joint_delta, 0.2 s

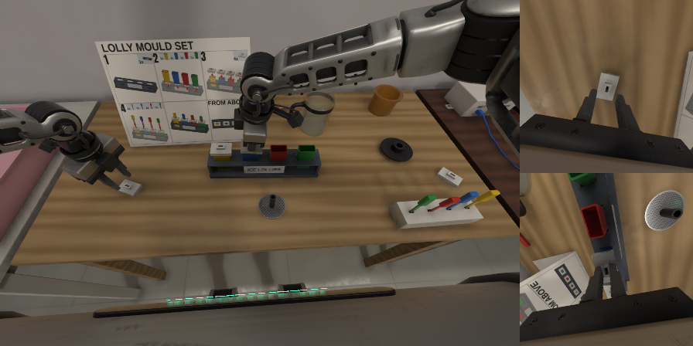R joints 93 15 -110 92 -98 63 -7, 465 -6 127, 18 10 -98, -98 7 -18, 13. L joints 83 65 -110 96 -97 64 -79, 418 358 58, 0 0 -100, 92 -39 0, 34. Torso joints 428. Base. Head -4 57. Camera 110 -5 528, 54 -3 -84, -6 -100 0

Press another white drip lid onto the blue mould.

R494496498492496496498487 B500500500
